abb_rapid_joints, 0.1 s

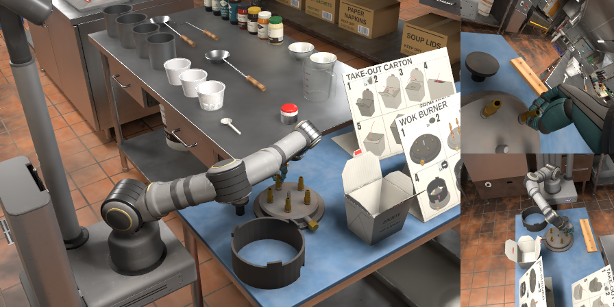R joints -134 -70 -106 75 -31 71 -78, 532 38 953, 0 -3 -100, -5 100 -3, 7, tips 12 29 104, 20 50 105, 5 47 105. Torso joints 575. Base. Camera -234 -1020 1906, 42 72 -55, 85 -53 -5
MoveAbsJ [-133.6,-69.7,-105.7,74.9,-31.3,70.9,-77.9], vmax, fine, tool0;
g_MoveTo 6.8;
Set_thumb [12.3,29.3,104.2];
Set_index [19.8,50.4,105.2];
Set_middle [5.1,46.9,105.0];
Set_torso [575.2];
Set_base [0.0,0.0,0.0];

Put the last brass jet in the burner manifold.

MoveAbsJ [-128.5,-51.2,-114.6,95.5,-30.5,41.7,-37.9], vmax, fine, tool0;
g_MoveTo 0.0;
Set_thumb [13.0,38.7,101.3];
Set_index [18.7,45.0,103.4];
Set_middle [4.9,44.2,104.0];
Set_torso [576.2];
Set_base [0.1,0.0,0.0];
